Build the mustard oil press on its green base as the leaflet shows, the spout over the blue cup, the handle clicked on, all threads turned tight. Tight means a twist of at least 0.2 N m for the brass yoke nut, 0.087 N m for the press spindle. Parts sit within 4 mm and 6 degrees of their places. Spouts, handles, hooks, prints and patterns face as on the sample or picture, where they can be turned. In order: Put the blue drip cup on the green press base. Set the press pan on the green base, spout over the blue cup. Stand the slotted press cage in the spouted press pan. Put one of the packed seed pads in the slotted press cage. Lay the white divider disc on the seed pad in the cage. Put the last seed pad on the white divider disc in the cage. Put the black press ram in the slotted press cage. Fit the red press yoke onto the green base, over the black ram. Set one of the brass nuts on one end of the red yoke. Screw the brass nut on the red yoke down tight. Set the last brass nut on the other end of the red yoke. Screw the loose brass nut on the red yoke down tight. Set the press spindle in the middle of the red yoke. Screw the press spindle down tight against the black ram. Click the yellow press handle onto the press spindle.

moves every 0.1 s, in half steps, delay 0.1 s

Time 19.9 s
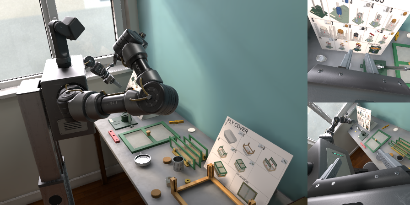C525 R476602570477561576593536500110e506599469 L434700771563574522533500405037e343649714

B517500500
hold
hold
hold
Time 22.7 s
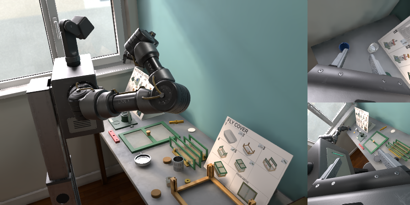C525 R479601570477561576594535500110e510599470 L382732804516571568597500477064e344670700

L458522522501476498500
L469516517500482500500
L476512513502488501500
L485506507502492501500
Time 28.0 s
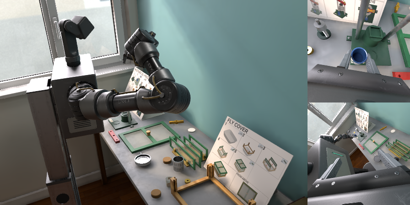C525 R479601570477561576593535500110e510599470 L413738732569571516523500403041e323660684

L518500456500518500500
L512500469500512500500
L506500480500510500500
L504498491
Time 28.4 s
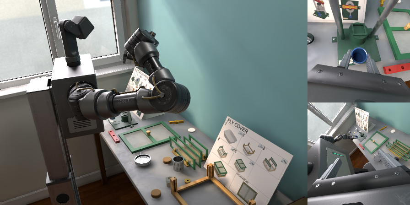C525 R479601570477561576593535500110e510599470 L416738724570571508511501401041e323659685

L502498497
L501500498
hold
hold
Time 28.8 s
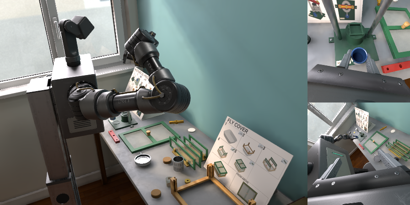C525 R479601570477561576593535500110e510599470 L416738723570571507509501400041e323659685

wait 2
L510506500
L522514500
L526522501
L523526502e522532503
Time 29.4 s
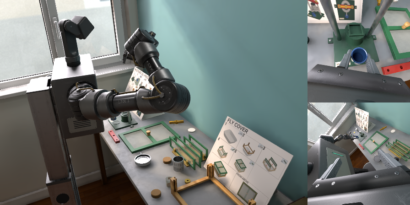C525 R479601570477561576594535500110e510599470 L419740723571571507509501400041e326662686

L514526500e516532494
L506522499e512530489
L500514500e507520490
L500508500e505512493
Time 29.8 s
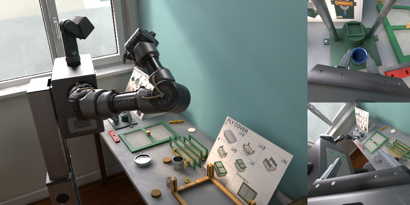C525 R479601570477561576593536500110e510599470 L421745723570571507509500400041e328667685

Le503504499
hold
hold
hold
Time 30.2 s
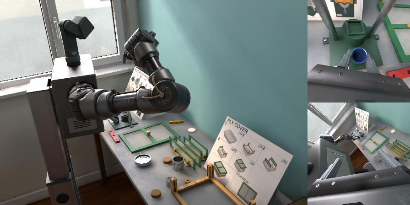C525 R479601570477561576593535500110e510599470 L422746723570571507509501400041e328668684

R527500499499504494500 L500498500500500500513
R560500498498508489500 L498496499
R592498498497512483500e488478489 L490482498
R610498499496514478500e478462480 L480464498500500500477
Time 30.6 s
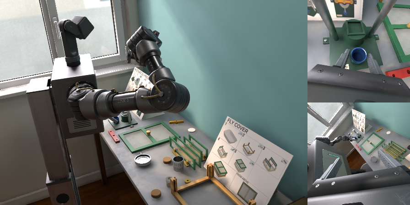C525 R489601570484563576595530496110e509597469 L421745723570571507509501400054e328667684

R619500497495516475500e474458477 L471442499499504502500
R618500494495518475500e475458483 L471426499499508502500
R614506489495518475500e477464484 L488416499498518506500
R608512485495518475500e483478486 L512418494499528509500
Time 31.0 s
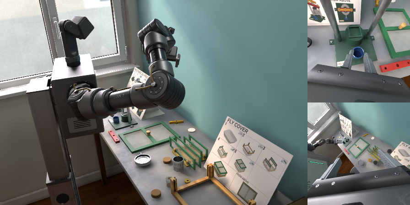C525 R512602569503567575598513485110e505590466 L416731723569572503504500400030e322655687

R599524476496518478500 L537436472502534511500
R589534469495518482500 L551458448502534511500e529468557
R575546459495518489500 L558476426504532512500
R561556450496518495500 L563482417505532511500
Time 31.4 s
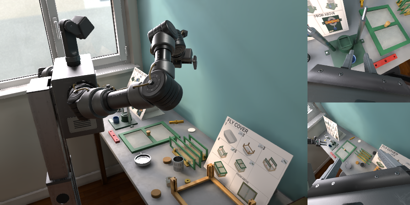C525 R530608563519568571596501473110e503592462 L425721714562578489481501402030e327646699

R545568441496518499500 L565488409505534511500
R536576437496518502500 L567492410502534511500e578496574
R526568445497514501500 L557496425502528508500e576494565
R518554456497512501500 L545496446503520507500e571480559
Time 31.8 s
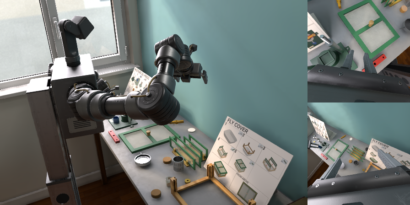C525 R538622552527569567593501462110e500600454 L437719697553582478460501408030e341645713

R512546462497510501500 L535496453503518507500e589424579
R510546461497510501500 L539496451501518506500e618398589
R516564448497512501500 L550498435502524508500e668402587
R521580434497514501500 L566498419504530508500e698430569
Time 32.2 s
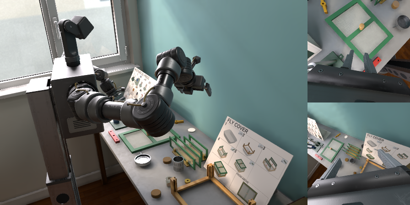C525 R540632543532571563589500455110e495606448 L445719687545585473448501415030e365628729

R520590426498516503500 L576498411506534509500e706458543
R516588424498516503500 L576498411509534508500e693490517
R513580421496518502500 L573500412509532508500e679510498
R514570417496518502500 L569502414507532507500e669516481
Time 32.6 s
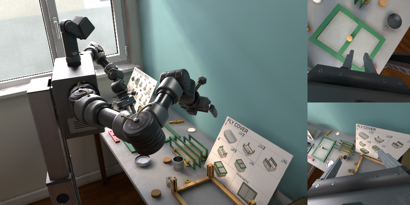C525 R544650528537572558584501445110e486614438 L460719669533589469430501429030e405624734

R518554408496516502500 L561510416507534507500e661516468
R523542404496516502500 L552516414507534507500e655514452
R520528414497514501500 L540524411510534507500e651514439
R514518437499510502500 L524530409511532505500e639518433
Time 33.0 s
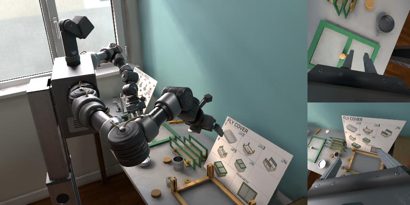C525 R548659510542574552577500437110e476617431 L471722651521592467415500447030e436627725

R508506467 L505540409511532505500e628528421
R502500490 L491546411511532505500
L484548418509530504500
L482544427508526503500
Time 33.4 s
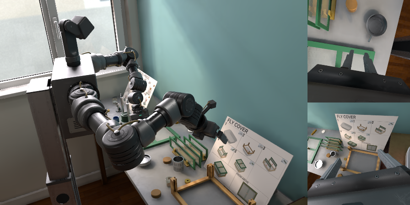C525 R549660506543575551576501435110e474617430 L471731633511595471406500467030e460634709

L482536439506522502500
L485528448506518502500
L489522463504512501500
L494516474504508501500
